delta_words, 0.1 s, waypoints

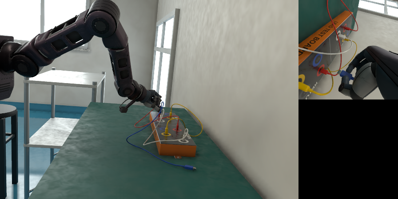R 73 248 1040, 86 50 -2, 2 0 100, 3, tips 16 27 91, 15 47 92, 6 38 52, -8 37 47, -19 35 43. Base. Camera 376, 2 20 98, 100 -9 0

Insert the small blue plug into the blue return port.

R right 13 down 19 away 15 ccw 4 close 3t503525482i506477480m500500500r500500500l500500500 B500500500
